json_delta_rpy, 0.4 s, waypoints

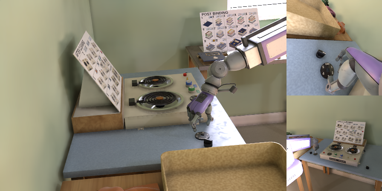R 587 217 36, 0 0 -100, 73 69 0, 32, tips 15 12 110, 15 83 111, 6 36 87, -8 32 78, -18 32 70. Base. Camera 662 1345 662, 11 -91 -39, -99 -9 -8

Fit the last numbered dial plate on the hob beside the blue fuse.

{"arm": {"position": {"x": -3.6, "y": 1.7, "z": -33.6}, "rotation": {"roll": -0.1, "pitch": 0.0, "yaw": -0.6}, "thumb": {"thumb_x": 0.0, "thumb_y": 0.7, "thumb_z": -0.2}, "index": {"index_x": -0.1, "index_y": -0.6, "index_z": -0.6}, "middle": {"middle_x": 0.0, "middle_y": 0.0, "middle_z": 0.1}, "ring": {"ring_x": -0.1, "ring_y": -0.8, "ring_z": -1.2}, "little": {"little_x": 0.2, "little_y": 0.2, "little_z": 0.5}}, "base": {"forward": 0.1, "left": 0.0, "turn_left": 0.0}}
